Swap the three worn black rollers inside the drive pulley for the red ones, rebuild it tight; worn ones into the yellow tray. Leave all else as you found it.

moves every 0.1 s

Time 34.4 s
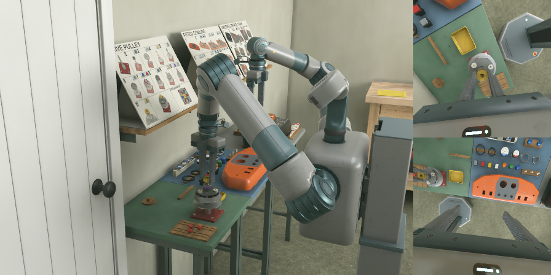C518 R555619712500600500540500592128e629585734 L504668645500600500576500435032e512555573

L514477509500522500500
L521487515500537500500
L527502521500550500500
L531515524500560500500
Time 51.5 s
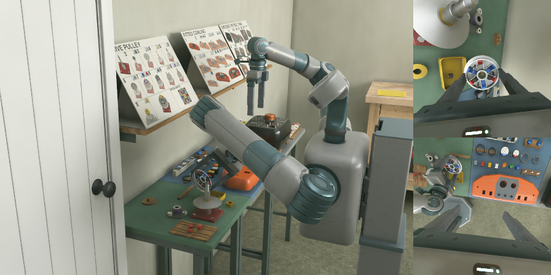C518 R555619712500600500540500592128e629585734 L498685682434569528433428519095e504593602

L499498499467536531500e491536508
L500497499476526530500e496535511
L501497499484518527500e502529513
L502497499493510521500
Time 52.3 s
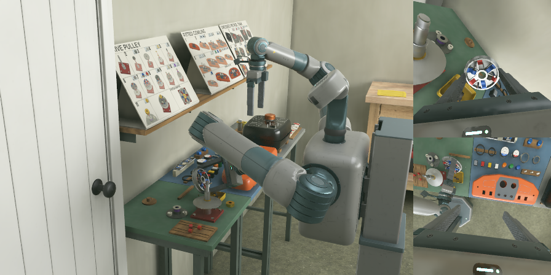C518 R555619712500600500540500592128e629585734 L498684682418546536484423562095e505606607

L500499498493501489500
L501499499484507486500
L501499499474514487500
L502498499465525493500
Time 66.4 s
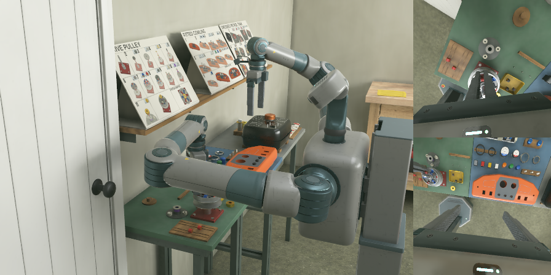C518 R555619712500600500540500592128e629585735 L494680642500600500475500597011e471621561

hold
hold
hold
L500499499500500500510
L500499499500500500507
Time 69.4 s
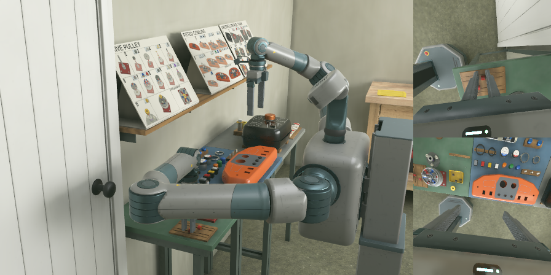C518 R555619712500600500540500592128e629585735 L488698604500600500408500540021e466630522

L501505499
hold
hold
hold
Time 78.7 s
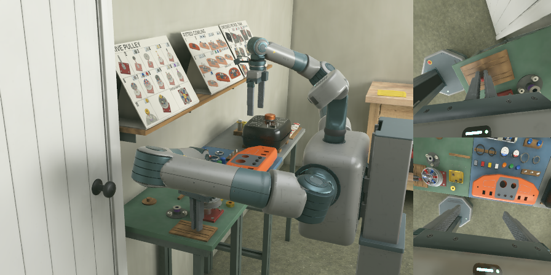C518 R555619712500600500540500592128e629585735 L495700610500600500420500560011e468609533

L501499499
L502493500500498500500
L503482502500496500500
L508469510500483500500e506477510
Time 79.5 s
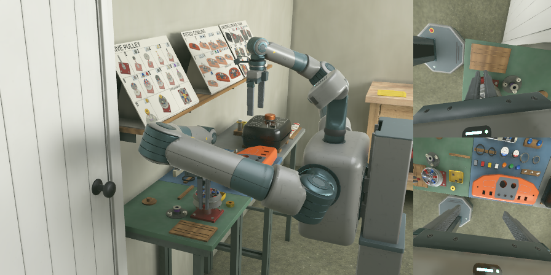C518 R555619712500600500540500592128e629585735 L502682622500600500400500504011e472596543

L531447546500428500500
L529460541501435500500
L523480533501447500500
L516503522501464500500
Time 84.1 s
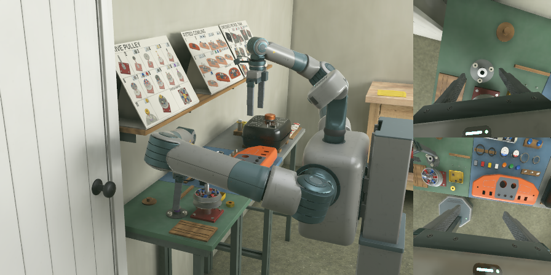C518 R555619712500600500540500592128e629585735 L475692648488599505502495600100e473609561

hold
hold
hold
L500499499500500500500
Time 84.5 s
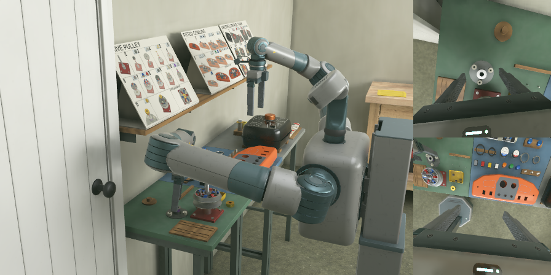C518 R555619712500600500540500592128e629585735 L474694648487599506507495600100e473610561

hold
hold
L501500499500500499500
L502508498498500496500
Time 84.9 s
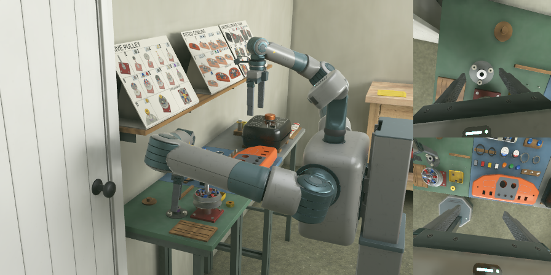C518 R555619712500600500540500592128e629585735 L474694648488599505507495600100e473610562

L503517498497500492500
L503525498496500490500
L503528498496500490500
L502522498
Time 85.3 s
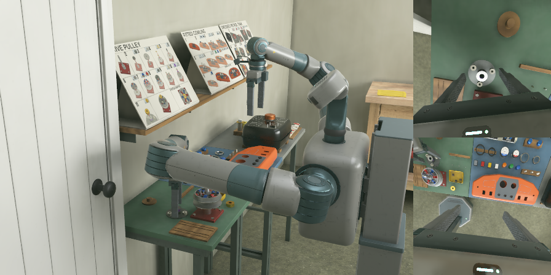C518 R555619712500600500540500592128e629585734 L475702648498600501507499600100e473616563

L502514497
hold
hold
L500500499
hold
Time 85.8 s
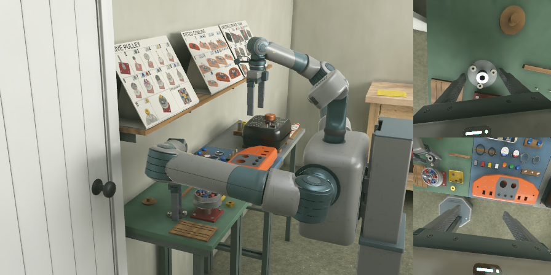C518 R555619712500600500540500592128e629585735 L475704648500600500507500600100e472619564

hold
L500499499500500500460
L500499499500500500460
L500500499500500500460
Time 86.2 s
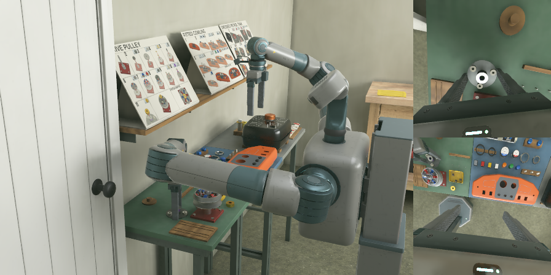C518 R555619712500600500540500592128e629585735 L475704648500600500507500600087e472619564

L500500499500500500490
L500498499500500500490
L500493499500500500490
L501485498
L502477496
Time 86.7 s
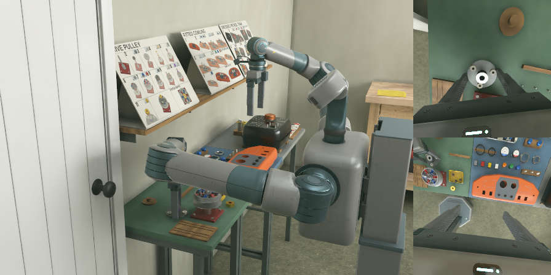C518 R555619712500600500540500592128e629585734 L475702648500600500507500600087e472619564

L504474491500499500500
L507477482
L511483472500498500500e495485477
L514490462500498500500e493487468
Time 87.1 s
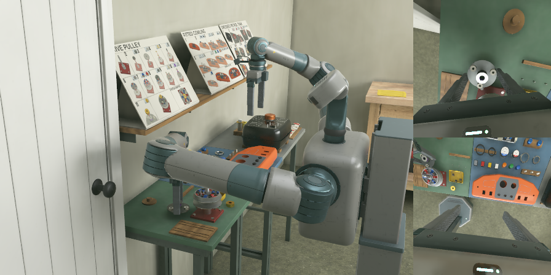C518 R555619712500600500540500592128e629585735 L477696642499600500505500600087e472614560

L516492457500497500500e493487464
L516490459
L514485465500498499500
L511475476499498499500
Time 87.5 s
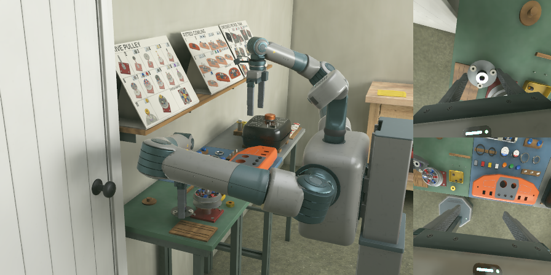C518 R555619712500600500540500592128e629585735 L482693630499600501503499600087e470609548

L509465485499497499500
L510455495
L512450501500497500500
L518450509500497500500
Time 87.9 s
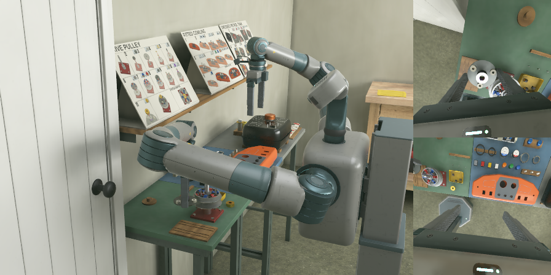C518 R555619712500600500540500592128e629585735 L485679628500600500500500600087e471602545

L523454515500497500500e512472518
L529462523500497500500e514475527
L533470527500497500500e515479533
L536479530500497500500e515485536
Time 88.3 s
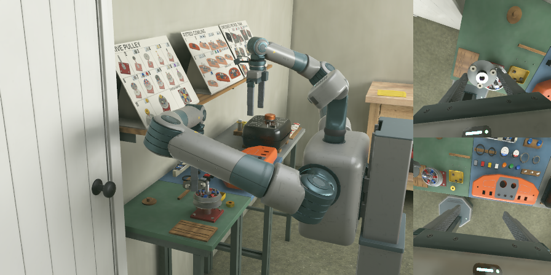C518 R555619712500600500540500592128e629585735 L494668636500600500496500600087e475594552

L536485530500497500500e515489536
L531492526e513493532
L525497520501498500500
L516500512
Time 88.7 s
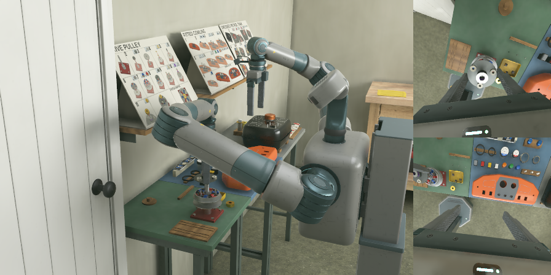C518 R555619712500600500540500592128e629585735 L502665644500600499494501600087e479590562

L509502505
hold
L501501499
hold
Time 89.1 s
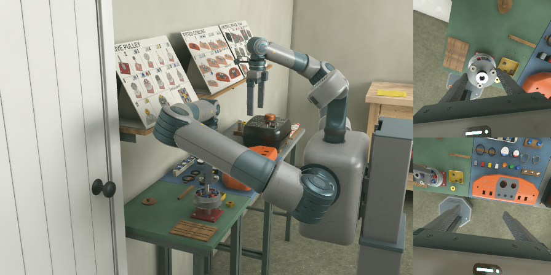C518 R555619712500600500540500592128e629585735 L504666645500600500493500600087e480591564

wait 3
L500500498
L500502498
L500504498
L500505499
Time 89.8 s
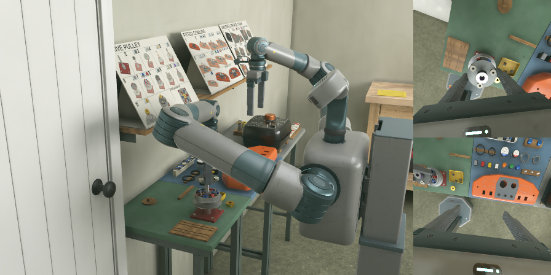C518 R555619712500600500540500592128e629585735 L504667645500600500493500600087e480591564

L501506499
L501506499
L501506499
L501505499
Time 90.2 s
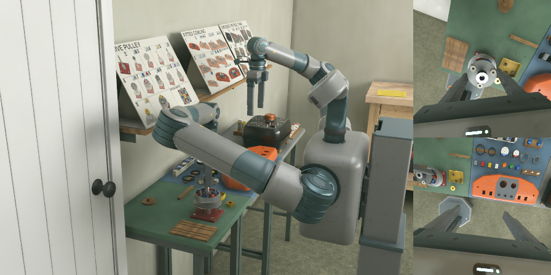C518 R555619712500600500540500592128e629585735 L504670645500600500493500600087e479592564

L501505498
L501505498
L500505498
L500505499
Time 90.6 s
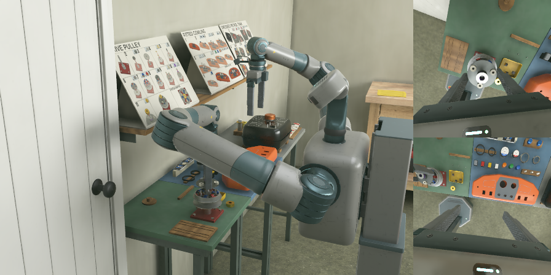C518 R555619712500600500540500592128e629585735 L504672645500600500493500600087e479594564

L500505499
L501505499
L501505499
L501505499
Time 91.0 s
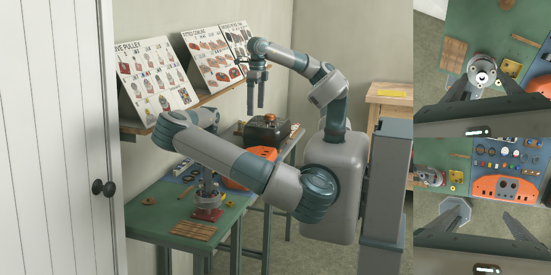C518 R555619712500600500540500592128e629585735 L504673645500600500493500600087e479595565

L500504499
hold
L500500498
hold
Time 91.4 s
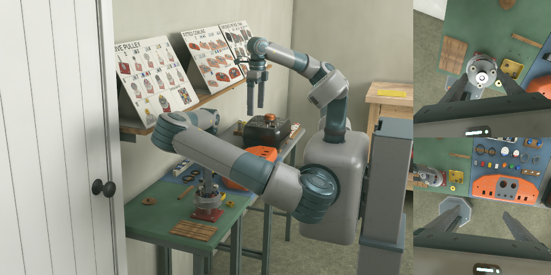C518 R555619712500600500540500592128e629585735 L504675645500600500493500600087e478596565

L501500497
hold
L502500499
L502500499
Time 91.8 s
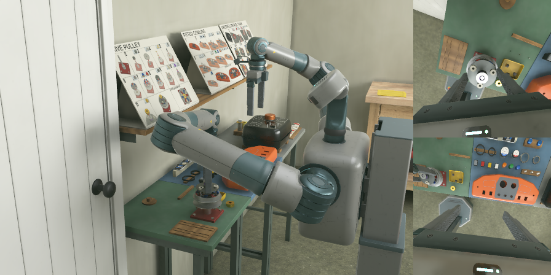C518 R555619712500600500540500592128e629585735 L504675645500600500493500600087e478596565

L501500500
L501500500
L500501499
L500503499
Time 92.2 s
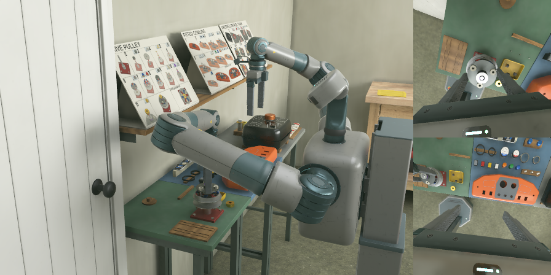C518 R555619712500600500540500592128e629585735 L504676645500600500493500600087e478596565

L500505498
L500505498
L501505498
L501504499
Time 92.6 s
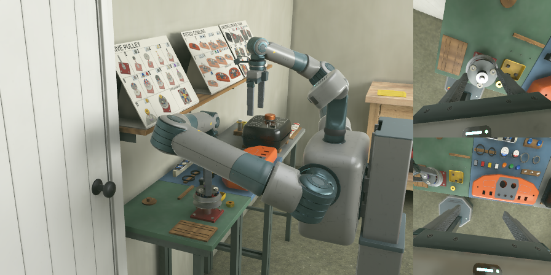C518 R555619712500600500540500592128e629585735 L504678645500600500493500600087e478597565

L501503499
hold
hold
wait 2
L500500499500500500513
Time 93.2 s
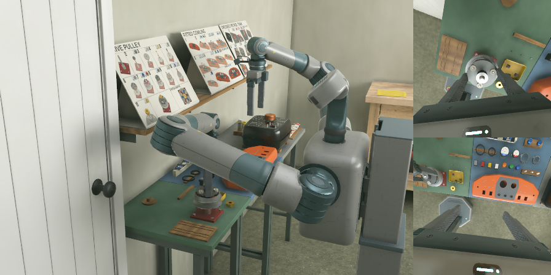C518 R555619712500600500540500592128e629585735 L504679645500600500493500600087e478598565

hold
hold
L501499498
L501497498
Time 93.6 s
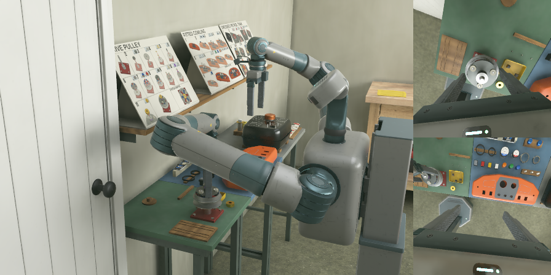C518 R555619712500600500540500592128e629585735 L504679645500600500493500600100e478598565

L501489499500499500500
L502480500500495500492
L508478505500480500500e510481506
L514481510500462500492
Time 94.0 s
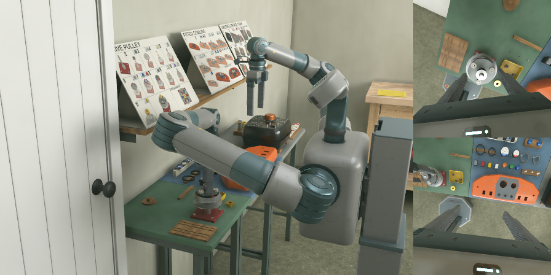C518 R555619712500600500540500592128e629585735 L505674646500600500482500598084e479595565

L520487514500447500500
L523492517500438500492
L524496518500434500500e522478524
L524499518501432500491e525476525
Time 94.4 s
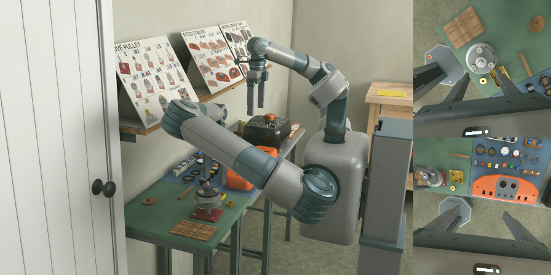C518 R555619712500600500540500592128e629585734 L512672652500600499425501566067e485588572

L524501518501432500500
L524503518501432500492
L524505518500432500500
L524509518500432500492
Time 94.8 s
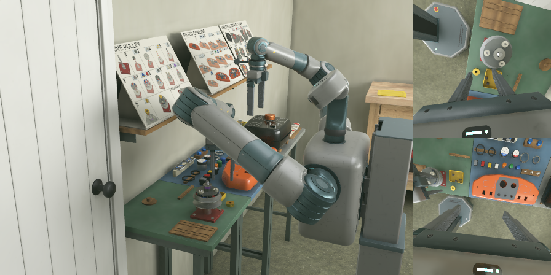C518 R555619712500600500540500592128e629585734 L520673658500600500400500496051e494580580

L524519518500433500500e532486531
L523530517501437500500
L517543513501452500500
L511551507501470500500
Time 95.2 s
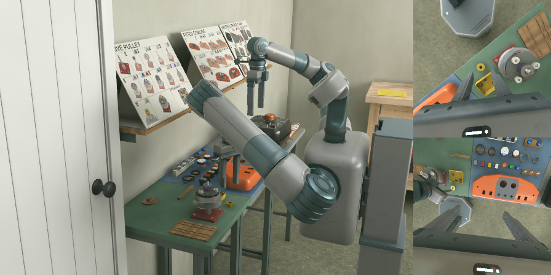C518 R555619712500600500540500592128e629585734 L527683663500600500422500437051e503577589

L505548502500485500500
L502540500
L501526499
L501515499e495515505
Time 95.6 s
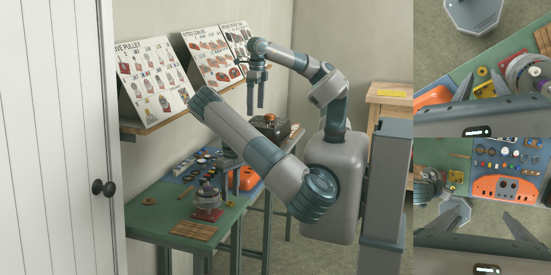C518 R555619712500600500540500592128e629585734 L527696664501600499428500430051e504583595

Le495510502
hold
L500500499
hold
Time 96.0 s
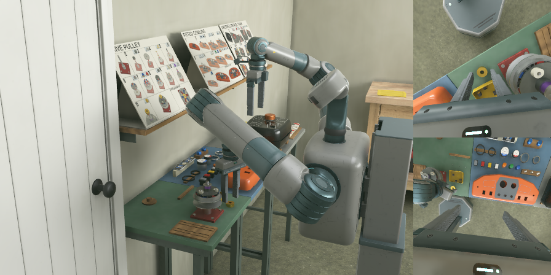C518 R555619712500600500540500592128e629584735 L527697664500600500428500430051e503585595

hold
L501504498
L501510498
L501515497e494516503
L501517498e489523502
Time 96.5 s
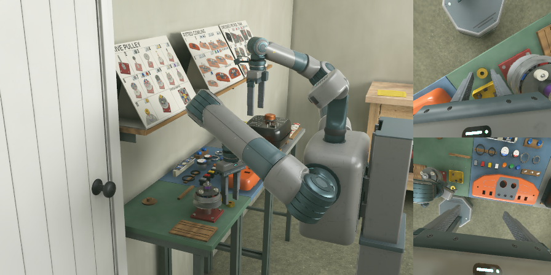C518 R555619712500600500540500592128e629585735 L527700664500600500428500430051e502587596

L501514498e489521501
L500510498
hold
hold
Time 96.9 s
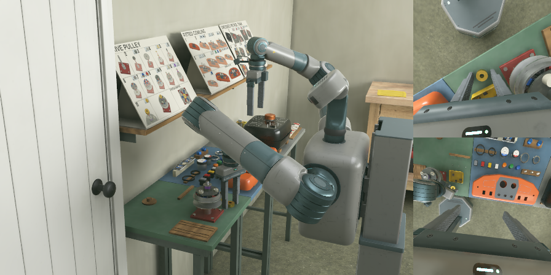C518 R555619712500600500540500592128e629585734 L527704663500600500428500430051e500592596

L501500499
hold
hold
L500499499501500500460
L500499499501500500460
